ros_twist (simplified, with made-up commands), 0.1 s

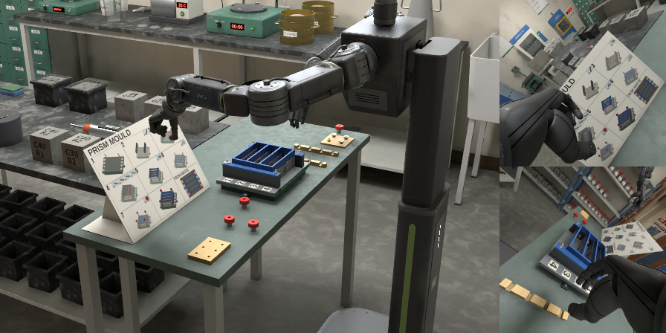R 404 -209 947, 4 0 -100, 15 99 1, 30, tips 12 18 104, 20 60 106, 5 61 105, -9 34 55, -18 33 50. L 532 403 1081, 0 -1 -100, -97 26 0, 11, tips 14 -23 91, 14 -56 92, 6 -37 62, -8 -34 56, -18 -33 50. Base. Camera -555 1891 1815, 44 -80 -41, -88 -48 -1

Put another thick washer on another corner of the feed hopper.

right_twist: {linear: {x: -0.079, y: -0.206, z: -0.064}, angular: {x: 0.00, y: 0.05, z: -0.14}}
right_gripper: {position: 0.030}
right_thumb: {thumb_x: 0.000, thumb_y: 0.000, thumb_z: 0.000}
right_index: {index_x: 0.000, index_y: 0.000, index_z: 0.000}
right_middle: {middle_x: 0.000, middle_y: 0.000, middle_z: 0.000}
right_ring: {ring_x: 0.000, ring_y: 0.000, ring_z: 0.000}
right_little: {little_x: 0.000, little_y: 0.000, little_z: 0.000}
left_twist: {linear: {x: 0.000, y: 0.000, z: 0.000}, angular: {x: 0.00, y: 0.00, z: 0.00}}
left_gripper: {position: 0.011}
left_thumb: {thumb_x: 0.000, thumb_y: 0.000, thumb_z: 0.000}
left_index: {index_x: 0.000, index_y: 0.000, index_z: 0.000}
left_middle: {middle_x: 0.000, middle_y: 0.000, middle_z: 0.000}
left_ring: {ring_x: 0.000, ring_y: 0.000, ring_z: 0.000}
left_little: {little_x: 0.000, little_y: 0.000, little_z: 0.000}
cmd_vel: {linear: {x: 0.000, y: 0.000}, angular: {z: 0.00}}
